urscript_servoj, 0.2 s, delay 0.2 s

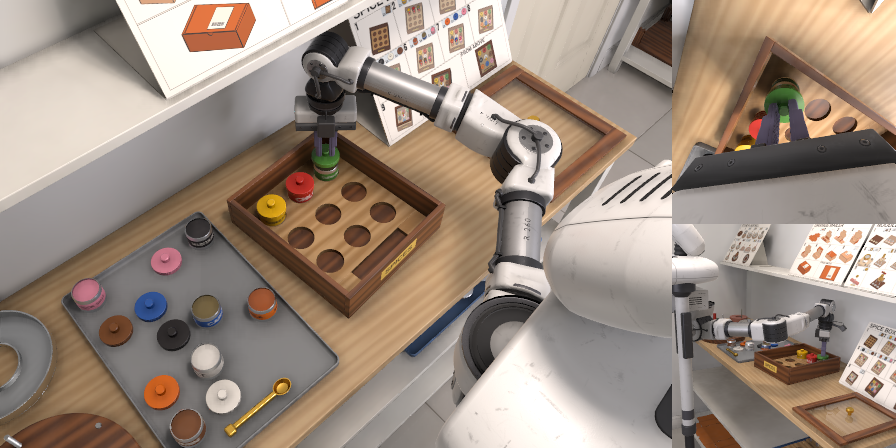R joints 66 96 -83 86 -84 97 -115, 763 -223 88, 0 1 -100, -70 -71 -1, 14. Torso joints 563. Base. Camera 206 351 967, 39 -42 -82, -73 -68 1
servoj([1.1606, 1.6678, -1.4497, 1.4958, -1.4719, 1.6911, -2.0113])
rq_move(222)
set_torso([0.563])
set_base([0.000, 0.000, 0.0000])

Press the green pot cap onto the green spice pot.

servoj([1.1660, 1.6382, -1.4776, 1.5099, -1.4987, 1.6596, -2.0082])
rq_move(254)
